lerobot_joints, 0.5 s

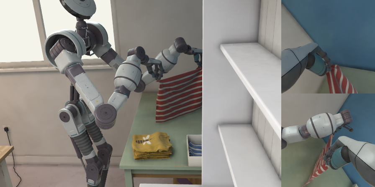R joints 52 27 -46 133 41 -83 23, 506 81 1114, 15 17 -97, 62 75 22, 0, tips 20 53 151, 36 60 153, 6 65 153. L joints 45 12 -3 103 -28 -96 36, 773 394 1112, 20 23 -95, -61 -73 -31, 0, tips 22 -52 152, 32 -67 154, 5 -64 152. Torso joints 549. Base. Camera 907 -1690 1685, -26 90 -35, 96 26 -7
{"right_j1.pos": 51.8, "right_j2.pos": 26.6, "right_j3.pos": -45.9, "right_j4.pos": 133.4, "right_j5.pos": 40.9, "right_j6.pos": -82.9, "right_j7.pos": 22.8, "right_grip.pos": 0, "right_thumb_x.pos": 20.5, "right_thumb_y.pos": 52.9, "right_thumb_z.pos": 151.5, "right_index_x.pos": 35.6, "right_index_y.pos": 59.7, "right_index_z.pos": 153.4, "right_middle_x.pos": 6.3, "right_middle_y.pos": 64.8, "right_middle_z.pos": 153.3, "left_j1.pos": 45.2, "left_j2.pos": 11.6, "left_j3.pos": -2.8, "left_j4.pos": 103.3, "left_j5.pos": -27.8, "left_j6.pos": -96.3, "left_j7.pos": 36.4, "left_grip.pos": 0, "left_thumb_x.pos": 21.7, "left_thumb_y.pos": -51.6, "left_thumb_z.pos": 152.0, "left_index_x.pos": 31.7, "left_index_y.pos": -67.1, "left_index_z.pos": 153.8, "left_middle_x.pos": 5.5, "left_middle_y.pos": -63.9, "left_middle_z.pos": 152.1, "t1.pos": 549.4, "forward.pos": 0.0, "left.pos": 0.0, "turn_left.pos": 0.0}

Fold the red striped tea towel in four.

{"right_j1.pos": 49.9, "right_j2.pos": 30.4, "right_j3.pos": -44.6, "right_j4.pos": 128.7, "right_j5.pos": 43.8, "right_j6.pos": -77.5, "right_j7.pos": 17.3, "right_grip.pos": 0, "right_thumb_x.pos": 25.4, "right_thumb_y.pos": 76.8, "right_thumb_z.pos": 140.7, "right_index_x.pos": 28.6, "right_index_y.pos": 45.5, "right_index_z.pos": 146.1, "right_middle_x.pos": 6.6, "right_middle_y.pos": 56.9, "right_middle_z.pos": 149.6, "left_j1.pos": 47.0, "left_j2.pos": 12.0, "left_j3.pos": -8.1, "left_j4.pos": 96.3, "left_j5.pos": -27.0, "left_j6.pos": -94.9, "left_j7.pos": 43.0, "left_grip.pos": 0, "left_thumb_x.pos": 24.9, "left_thumb_y.pos": -77.1, "left_thumb_z.pos": 141.1, "left_index_x.pos": 29.3, "left_index_y.pos": -49.6, "left_index_z.pos": 145.8, "left_middle_x.pos": 6.2, "left_middle_y.pos": -59.1, "left_middle_z.pos": 149.8, "t1.pos": 549.4, "forward.pos": 0.0, "left.pos": 0.0, "turn_left.pos": 0.0}
